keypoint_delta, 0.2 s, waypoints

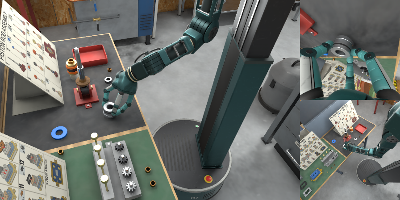R -106 724 618, -35 84 -41, 76 0 -65, 32, tips 0 -56 153, 7 4 153, -7 4 152. Camera 1609, 3 73 68, 100 -4 0

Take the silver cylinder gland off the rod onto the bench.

R500502502511500490488500510t500510500i496498498m505497497
